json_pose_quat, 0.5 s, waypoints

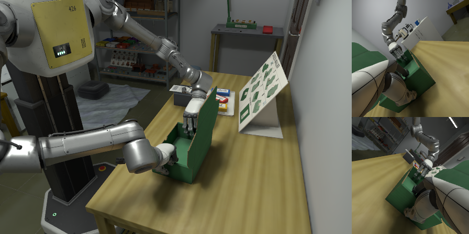R 581 -96 799, 13 23 -96, -8 97 22, 10, tips 16 37 134, 24 63 133, 6 63 134, -11 47 60. L 570 139 800, 15 -22 -97, -2 98 -22, 9, tips 17 -38 134, 26 -63 135, 2 -63 136, -11 -47 60. Base. Camera 875 -633 1403, -37 76 -54, 90 44 0
{"right": {"position": [0.581, -0.096, 0.799], "rotation": [0.071, -0.034, 0.990, 0.113], "gripper": 0.010, "thumb": [0.016, 0.037, 0.134], "index": [0.024, 0.063, 0.133], "middle": [0.006, 0.063, 0.134], "ring": [-0.011, 0.047, 0.060]}, "left": {"position": [0.570, 0.139, 0.800], "rotation": [0.072, -0.016, 0.991, -0.110], "gripper": 0.009, "thumb": [0.017, -0.038, 0.134], "index": [0.026, -0.063, 0.135], "middle": [0.002, -0.063, 0.136], "ring": [-0.011, -0.047, 0.060]}, "base": [0.000, 0.000, 0.000]}

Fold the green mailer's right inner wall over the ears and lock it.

{"right": {"position": [0.581, -0.095, 0.839], "rotation": [0.028, -0.028, 0.997, 0.071], "gripper": 0.031, "thumb": [0.015, 0.027, 0.133], "index": [0.025, 0.074, 0.135], "middle": [0.007, 0.073, 0.135], "ring": [-0.011, 0.045, 0.068]}, "left": {"position": [0.570, 0.139, 0.840], "rotation": [0.030, -0.021, 0.997, -0.071], "gripper": 0.041, "thumb": [0.014, -0.021, 0.134], "index": [0.026, -0.080, 0.136], "middle": [0.005, -0.081, 0.136], "ring": [-0.011, -0.043, 0.069]}}
